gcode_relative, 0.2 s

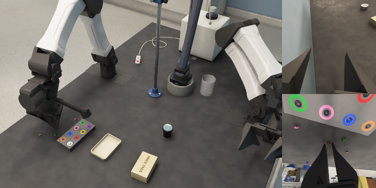R 399 -289 17, 10 -30 -95, 91 41 -3, 14. L 282 318 111, 89 -21 -41, -36 -87 -33, 75. Camera 846 270 732, -67 -35 -66, -47 88 1

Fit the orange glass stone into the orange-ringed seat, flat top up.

T1 G91 G1 X-0.9 Y-0.1 Z-3.2 A0.0 B0.6 C0.0 S14.0
